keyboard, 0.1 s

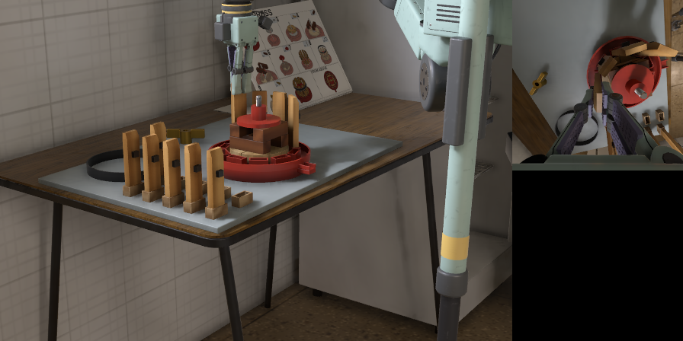R -42 376 1788, 0 100 0, 57 -1 -82, 11. Camera 554, 0 30 95, 100 1 0

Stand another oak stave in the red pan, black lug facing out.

> f5 x11
